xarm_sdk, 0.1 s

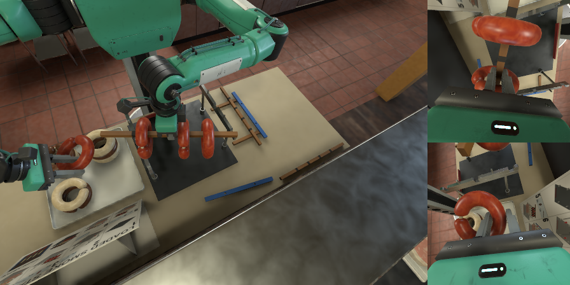R 523 -333 274, -5 65 -76, 100 -1 -8, 32. L 571 -56 342, -1 -1 -100, -91 40 0, 13. Base. Camera 885 -121 864, -39 27 -88, 45 89 7
right.set_servo_cartesian([522.7, -333.0, 273.7, -174.3, -40.6, 85.6])
right.set_gripper_position(248)
left.set_servo_cartesian([571.5, -56.2, 341.9, 180.0, -0.7, -113.8])
left.set_gripper_position(100)
base.move(0.0, 0.0, 0.0)

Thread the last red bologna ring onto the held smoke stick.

right.set_servo_cartesian([525.0, -339.6, 311.8, -176.0, -51.7, 76.3])
right.set_gripper_position(0)
left.set_servo_cartesian([571.5, -55.9, 344.1, 180.0, -0.5, -113.8])
left.set_gripper_position(0)
base.move(0.0, 0.1, 0.0)
